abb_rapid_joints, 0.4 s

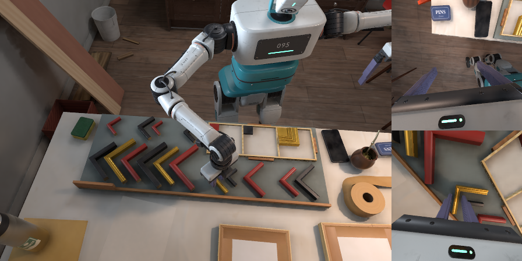R joints 86 49 -82 82 -93 95 2, 530 -317 44, -1 0 -100, -51 86 0, 30. L joints 136 83 -100 124 116 -115 46, 291 365 212, 0 0 -100, 0 -100 0, 128. Torso joints 369. Base. Camera 871 -448 975, -52 8 -85, 16 99 -1
T_ROB_R: MoveAbsJ [86.1,48.8,-82.3,81.8,-93.1,94.7,1.9], vmax, fine, tool0;
T_ROB_R: g_MoveTo 30.2;
T_ROB_L: MoveAbsJ [136.0,82.5,-100.4,123.6,116.1,-115.4,46.5], vmax, fine, tool0;
T_ROB_L: g_MoveTo 128.0;
Set_torso [368.9];
Set_base [0.0,0.0,0.0];

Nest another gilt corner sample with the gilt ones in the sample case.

T_ROB_R: MoveAbsJ [86.1,48.9,-82.3,82.2,-93.3,94.6,2.1], vmax, fine, tool0;
T_ROB_R: g_MoveTo 11.2;
